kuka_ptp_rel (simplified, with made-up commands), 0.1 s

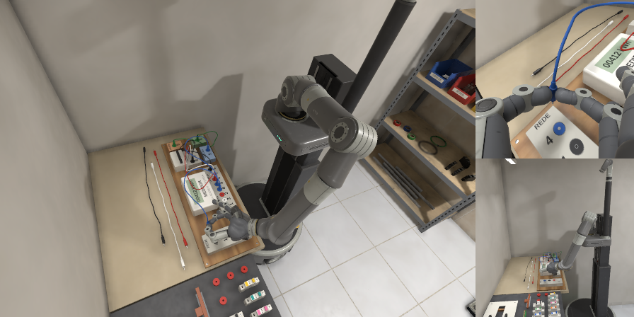R joints -78 68 -25 103 -71 56 -115, 527 252 994, 69 -58 -43, -70 -68 -22, 4, tips 0 -16 159, 30 95 176, 0 11 161, -30 96 175. Torso joints 962. Base. Camera 711 672 1952, -34 -55 -76, -90 41 11

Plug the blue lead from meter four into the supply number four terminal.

PTP_REL {A1 -0.20, A2 2.78, A3 0.64, A4 -3.28, A5 0.17, A6 3.70, A7 -6.05}
GRIP(0.0)
